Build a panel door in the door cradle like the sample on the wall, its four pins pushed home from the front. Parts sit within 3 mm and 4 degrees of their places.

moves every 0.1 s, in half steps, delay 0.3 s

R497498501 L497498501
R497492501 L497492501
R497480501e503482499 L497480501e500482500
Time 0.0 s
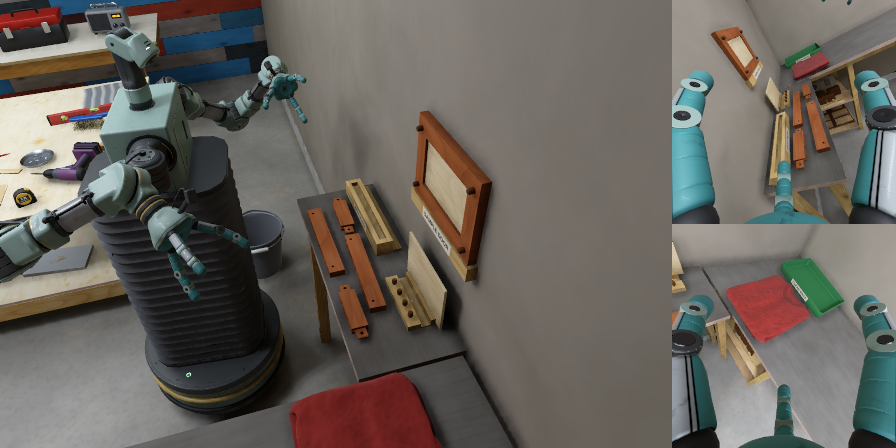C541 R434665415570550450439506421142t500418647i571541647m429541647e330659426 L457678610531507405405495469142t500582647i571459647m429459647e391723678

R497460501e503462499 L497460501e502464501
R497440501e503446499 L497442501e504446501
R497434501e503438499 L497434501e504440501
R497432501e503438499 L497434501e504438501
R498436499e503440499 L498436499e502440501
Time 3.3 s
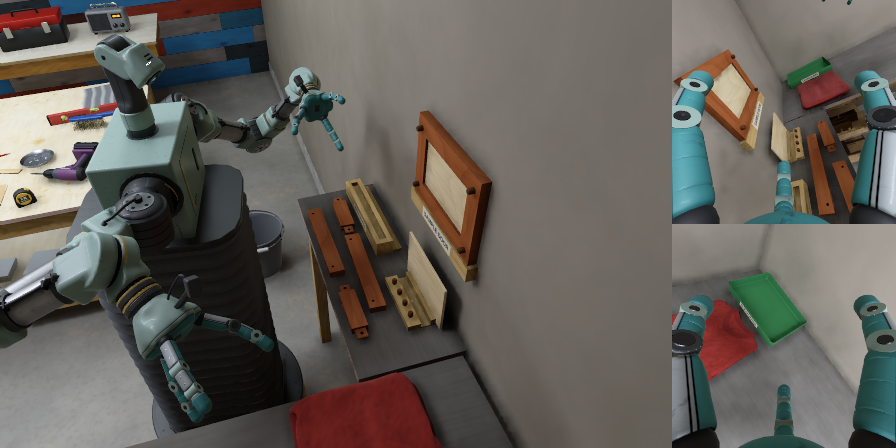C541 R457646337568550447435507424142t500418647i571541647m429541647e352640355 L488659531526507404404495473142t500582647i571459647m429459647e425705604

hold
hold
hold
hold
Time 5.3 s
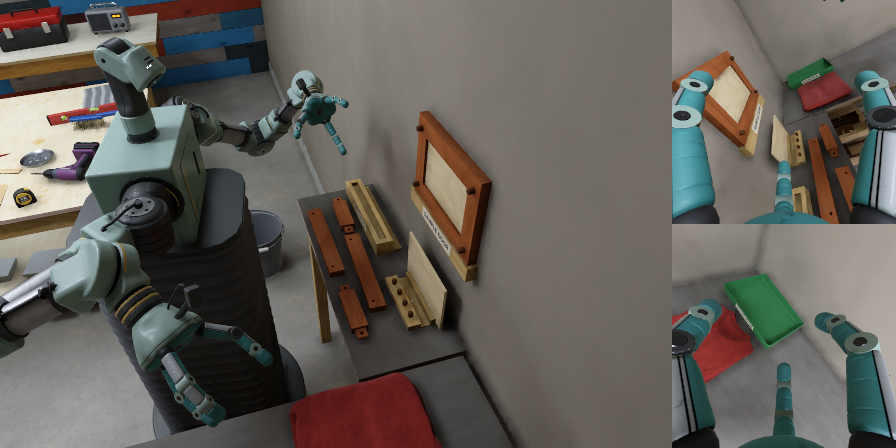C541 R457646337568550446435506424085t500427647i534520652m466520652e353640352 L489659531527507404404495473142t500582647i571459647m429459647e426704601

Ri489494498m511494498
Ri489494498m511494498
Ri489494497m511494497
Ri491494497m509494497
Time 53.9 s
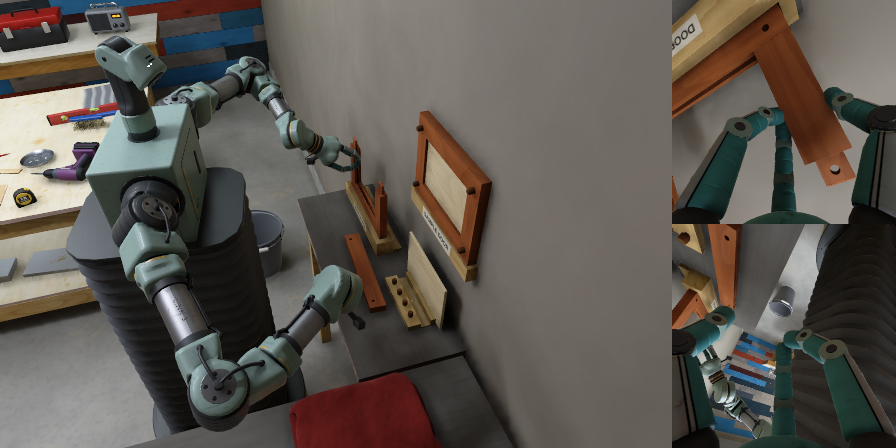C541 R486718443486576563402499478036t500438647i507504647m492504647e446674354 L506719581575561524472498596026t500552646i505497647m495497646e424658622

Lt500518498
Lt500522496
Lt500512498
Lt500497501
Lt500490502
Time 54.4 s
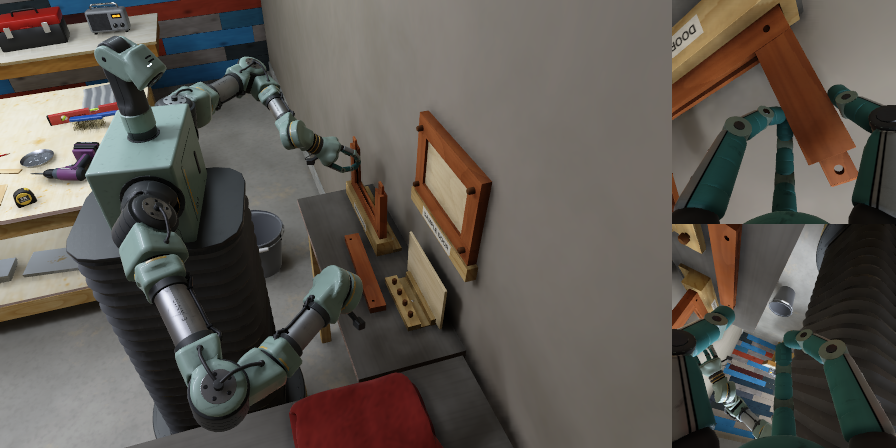C541 R486718443486576563402499478036t500438647i507504647m492504647e446674354 L506719581575562524472498596038t500565646i507497647m493497647e424658622

Lt500490502
hold
hold
L485486493
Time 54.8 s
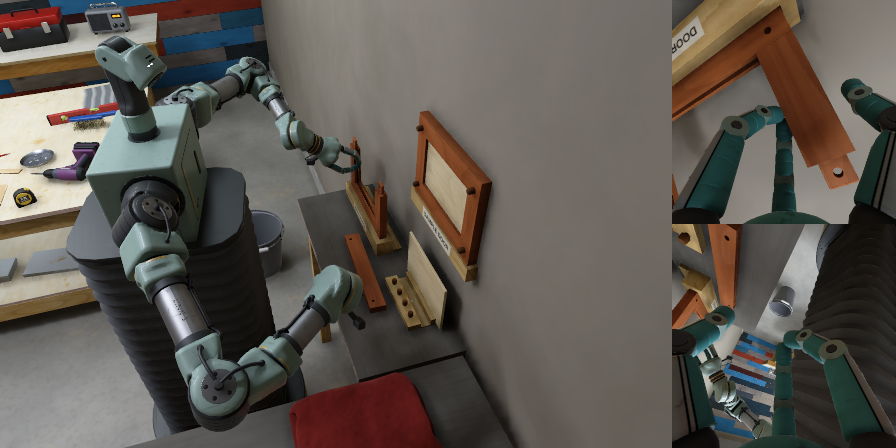C541 R486718443486576563402499478036t500438647i507504647m492504647e446674354 L506719581575562523472498596038t500564646i508496647m493496647e424658622

L473476485498500499500
L460466479494498498500e489484509
L457466476486496498500
L463476457463492497500
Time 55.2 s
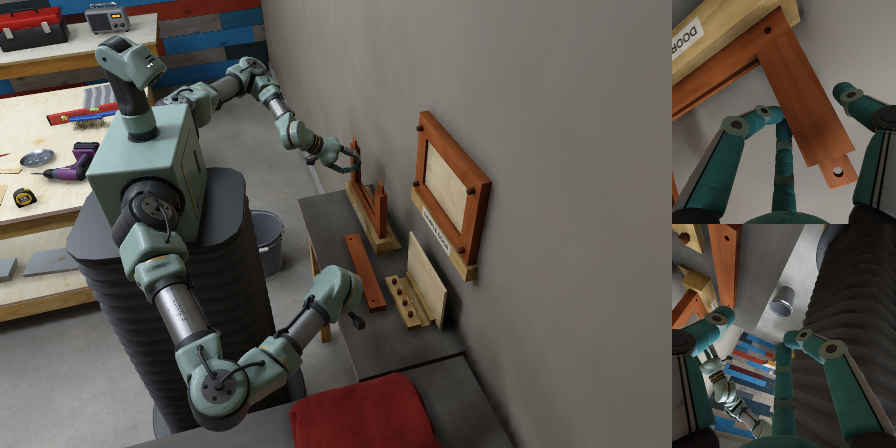C541 R486718443486576563402499478036t500438647i507504647m492504647e446674354 L505719581575562523472498596036t500562647i508496647m493496647e423658622

L474488431440488498500
L488502393420484502500
L498512361409480509500
L507516339410480513500e580530460
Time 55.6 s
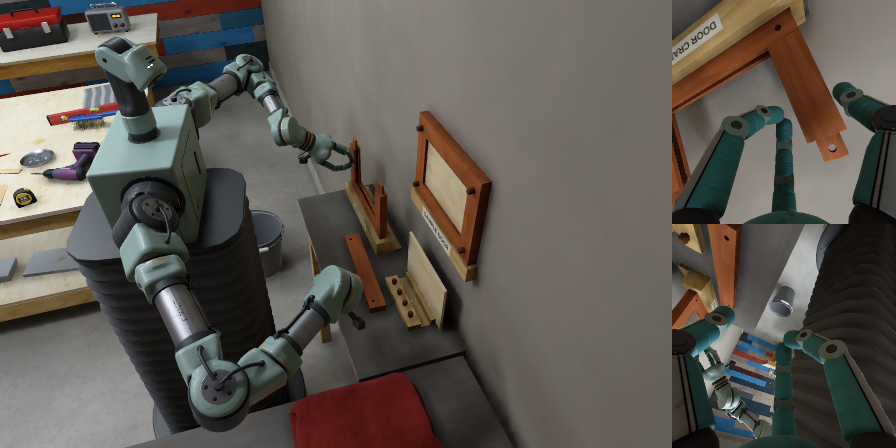C541 R486718443486576563402499478036t500438647i507504647m492504647e446675354 L499714575576563517469513594036t500562647i508496647m493496647e421656623

L513514328415480517500e597534447
L520510324421478517500e607538433
L523506323427478517500e608548423
L531498325432476516500e609552407
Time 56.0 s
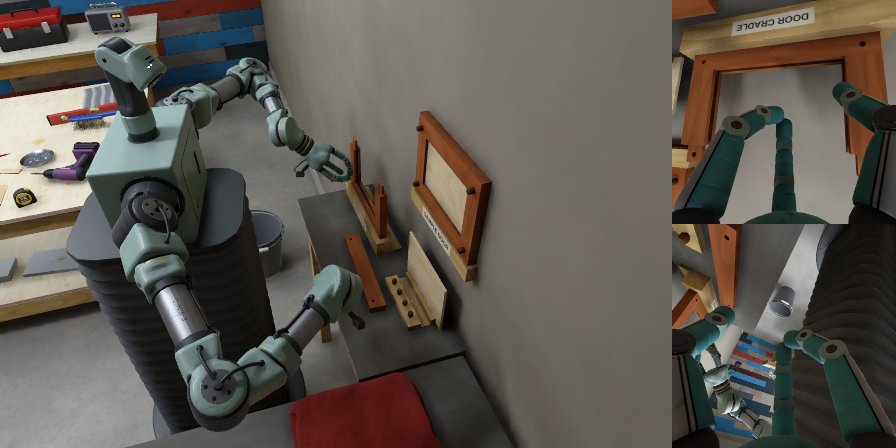C541 R486718443486576563402499478036t500438647i507504647m492504647e446675354 L500717551572569493458552574036t500562647i508496647m493496647e431661619

L536494327436474517500e607554395
L544488327440470517500e606550385
L552484330445468516500e601546373
L560480332447464515500
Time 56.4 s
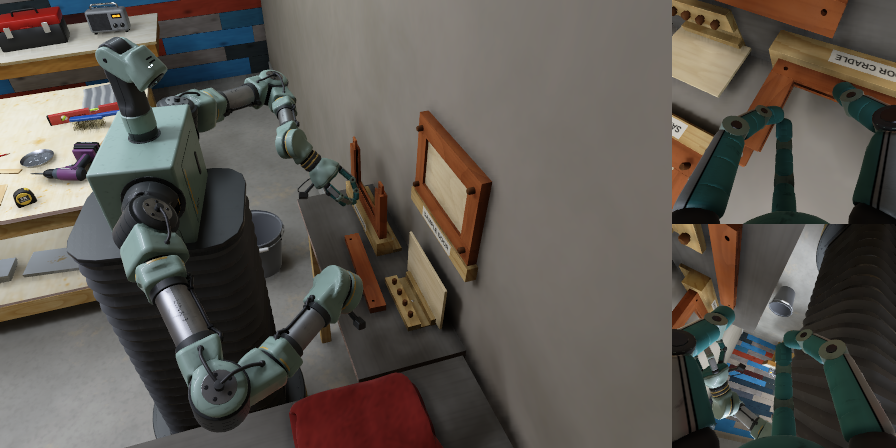C541 R486718443486576563402499478036t500438647i507504647m492504647e446675354 L504718527568569477446569548036t500562647i508496647m493496647e448668606

L569476337450460513500
L581476343452454512500
L591478353455448511500e563540335
L602486371453442510500e548538337
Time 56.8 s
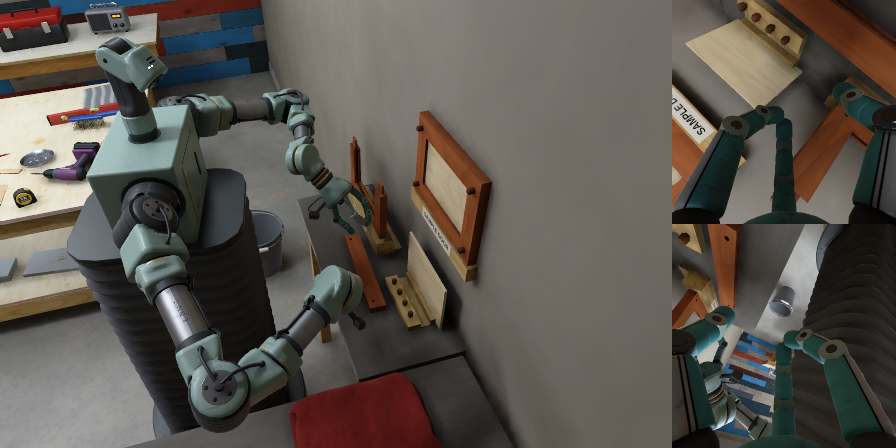C541 R486718443486576563402499478036t500438647i507504647m492504647e446675354 L513716500567567469434574516036t500562647i508496647m493496647e463675585

L606494391449436509500
L600502429448440511500
L586510462451450514500
L569512493465468512500
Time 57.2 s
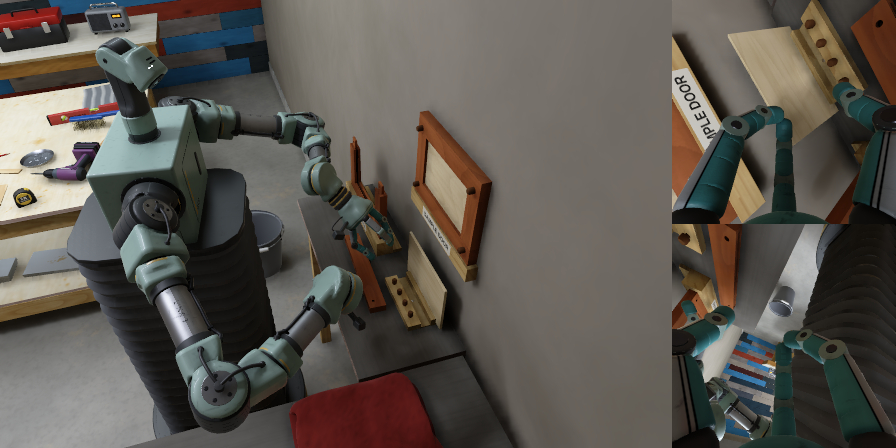C541 R486718443486576563402499478036t500438647i507504647m492504647e446675354 L530713475573563473431567473036t500562647i508496647m493496647e472682560

L554512509479482506500
L536508512
L520504509
hold
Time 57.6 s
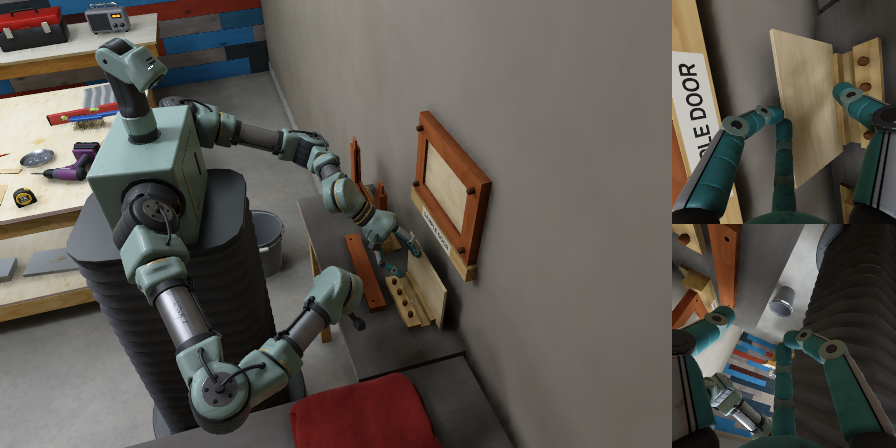C541 R486718443486576563402499478036t500438647i507504647m492504647e446675354 L543715471574562476436554445036t500562647i508496647m493496647e472686550

hold
hold
hold
hold
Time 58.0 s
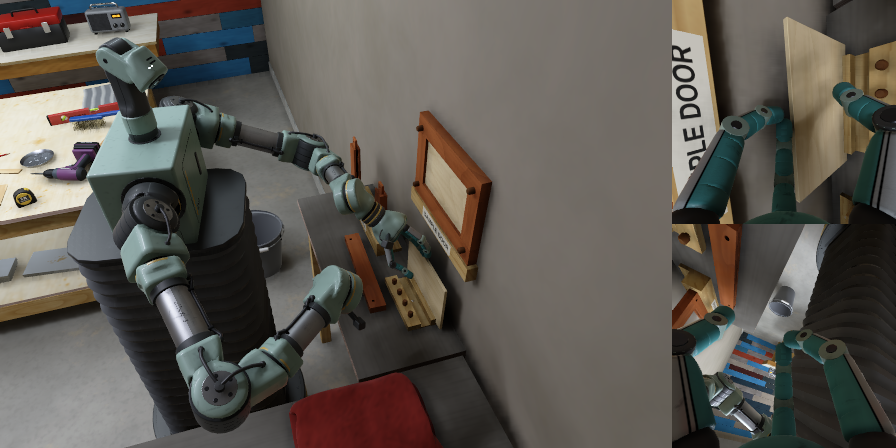C541 R486718443486576563402499478036t500438647i507504647m492504647e446675354 L546716471575562476437554444036t500562647i508496647m493496647e472686549

hold
L497496503
L496496505
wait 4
Lt500477500
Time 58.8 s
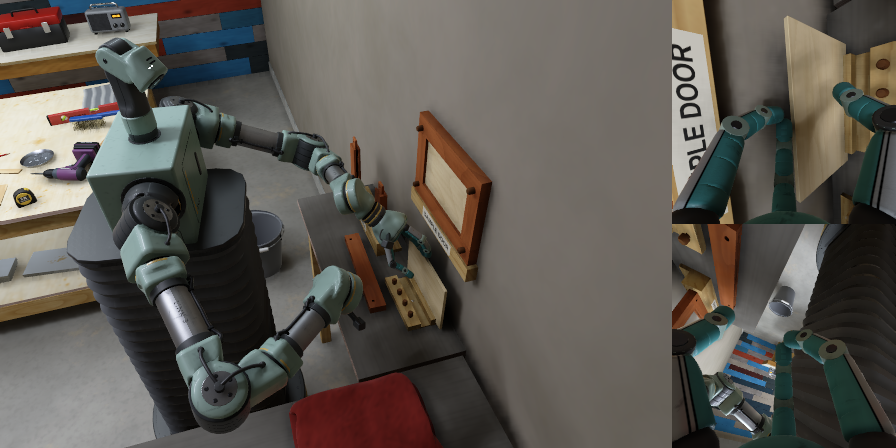C541 R486718443486576563402499478036t500438647i507504647m492504647e446675354 L546716472575562476437554444036t500562647i508496647m493496647e472686550

hold
Lt500478500
Lt500489500
Lt500494500
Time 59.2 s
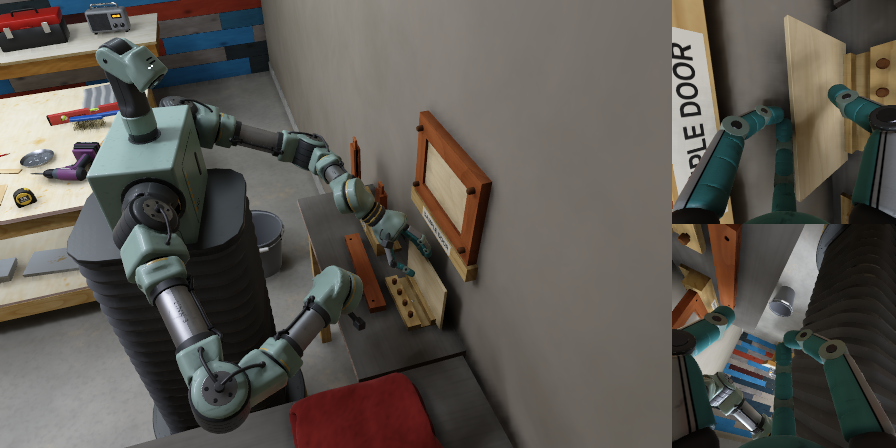C541 R486718443486576563402499478036t500438647i507504647m492504647e446675354 L546716472575562476437554444025t500545647i508496647m493496647e472686550

hold
hold
hold
hold
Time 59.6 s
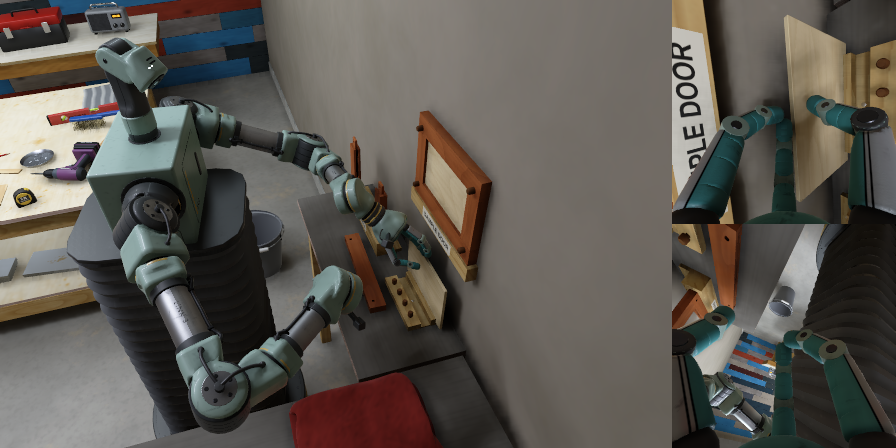C541 R486718443486576563402499478036t500438647i507504647m492504647e446675354 L546716472575562476437554444018t500534647i508496647m493496647e472686550

L501498503
L507500504499502502500
L515506507499504504500
L520510509498506508500e508482502
L522516511498510514500
L520520510496514518500
L516524509495518523500
L510528507492520525500
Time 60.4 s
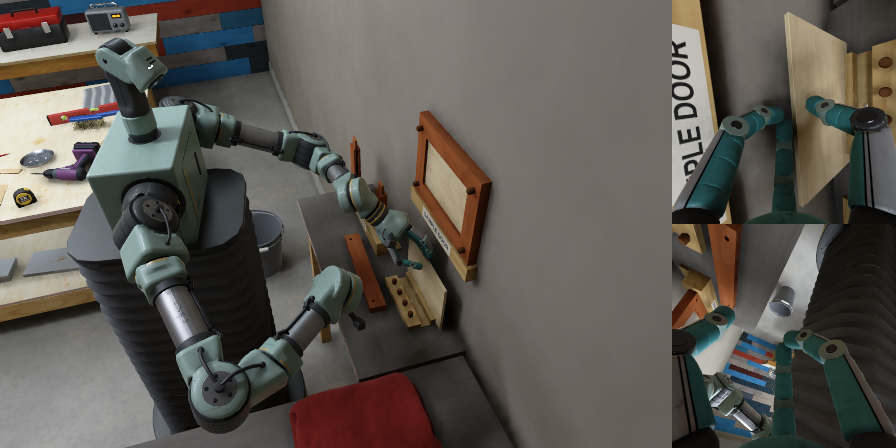C541 R486718443486576563402499478036t500438647i507504647m492504647e446675354 L549718473572564473434551445018t500534647i508496647m493496647e473684550

L505528506492518525500
L501528504493516523500
L497524503495512517500
L496518501496510511500
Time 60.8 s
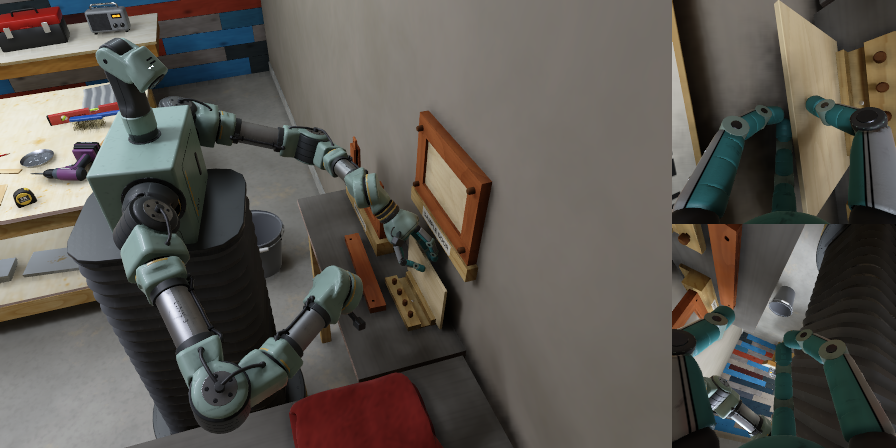C541 R486718443486576563402499478036t500438647i507504647m492504647e446675354 L551723473560572465423540451018t500534647i508496647m493496647e474681552

hold
L496504501499504504500
hold
hold
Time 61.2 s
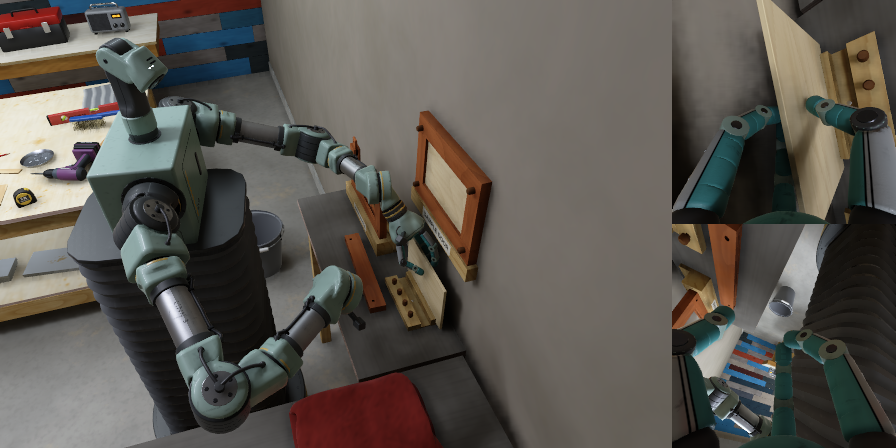C541 R486718443486576563402499478036t500438647i507504647m492504647e446675354 L551726473552575460417533454018t500534647i508496647m493496647e474681551

L497496503
hold
Lt500495500i496502499m504502500
L495496503499500502500t500494500
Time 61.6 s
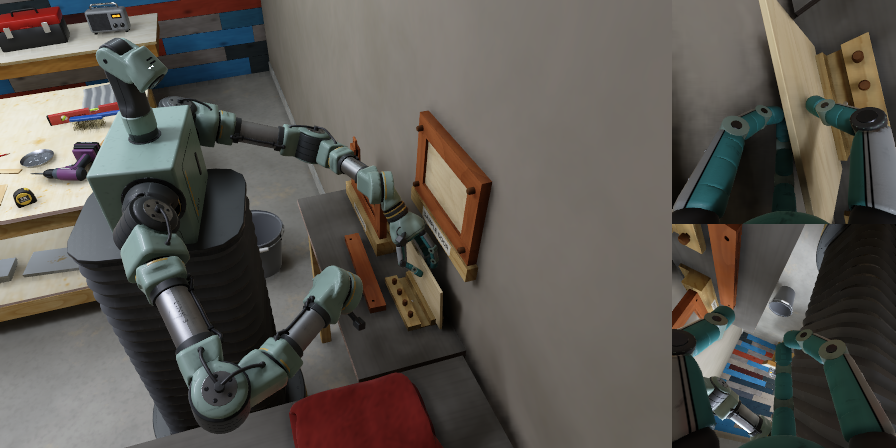C541 R486718443486576563402499478036t500438647i507504647m492504647e446675354 L550727473551576459416532455018t500534647i508496647m493496647e474681551

L495496503499502504500t500494500
L495496503498502506500t500494500m503501499
L495494503498504506500t500494500
L495494503498504506500t500494500
L494494500498504506500t500495498i492504496m508504496
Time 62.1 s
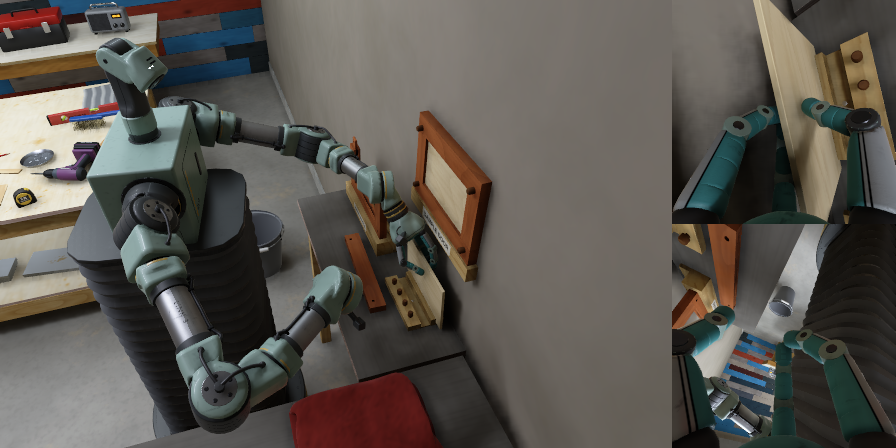C541 R486718443486576563402499478036t500438647i507504647m492504647e446675354 L550727473550576459416530455012t500528647i507497648m494497648e474681551

L493494502498504506500t500487494i480510487m519510487
L493494502498504506500t500479489i471515477m529515476
Lt500479488i469515473m531515473
L495494503499502504500t500479489
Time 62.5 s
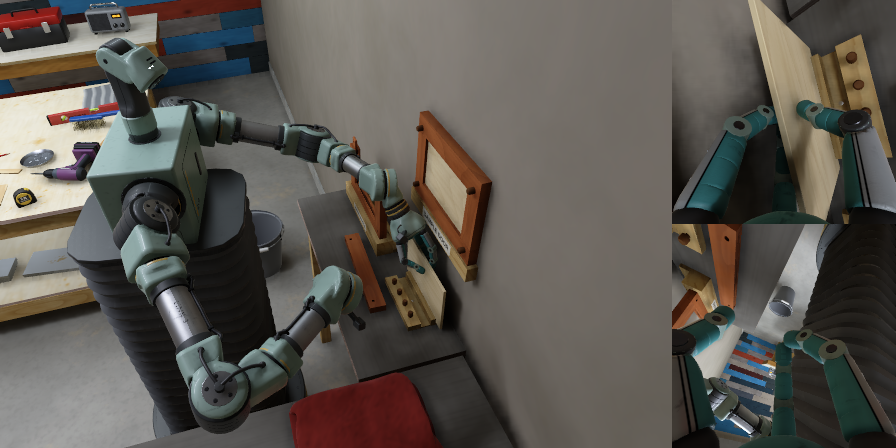C541 R486718443486576563402499478036t500438647i507504647m492504647e446675354 L549727473546578457414527457006t500521646i506500647m495500647e475680551

Lm531514474
L493494502
hold
R498500506 L489494501497502503500
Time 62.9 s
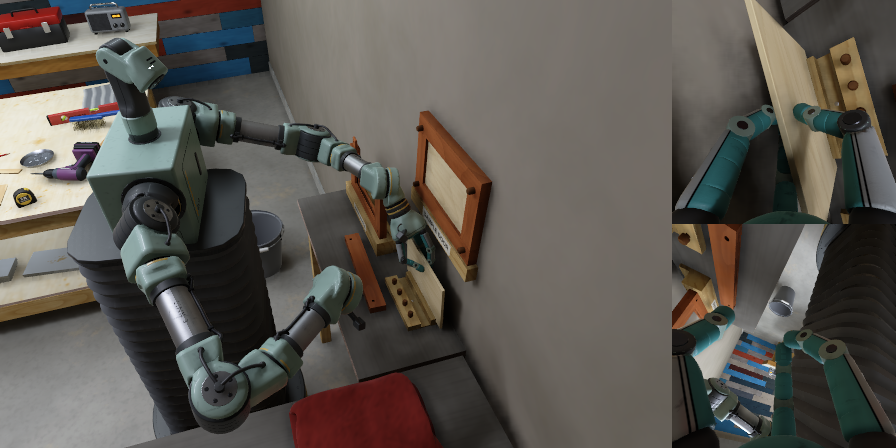C541 R486718443486576563402499478036t500438647i507504647m492504647e446675354 L549727473543578456413525458003t500519645i505501646m496501646e475680551

R505506523 L480488498498504506500
R515518547497502501500 L468480494497506510500
R527532580497502503500 L461470492497508510500
R538548606495504503500 L459462491497508510500
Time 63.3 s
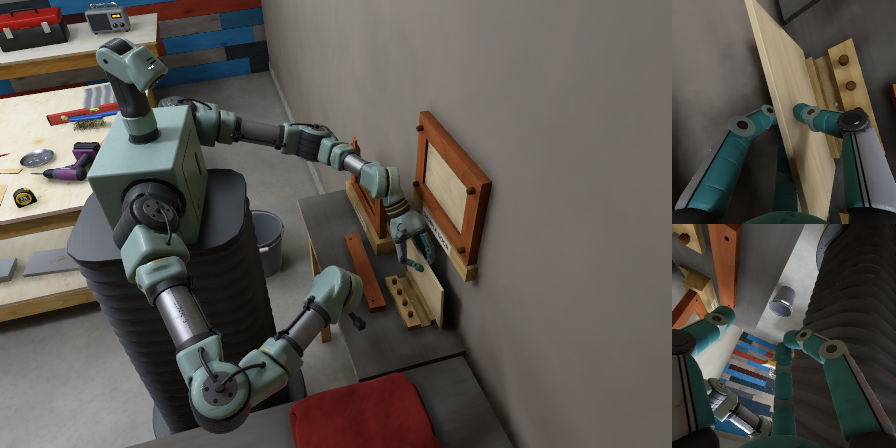C541 R486718443486576563402499478036t500438647i507504647m492504647e447675355 L548726473542579455412523459003t500519645i505501646m496501646e475680552

R547562630 L460456494498506508500
R555570643 L461452496498504508500
R557574650 L468442502499498504500
R556574648501500496500 L473430512499494502500
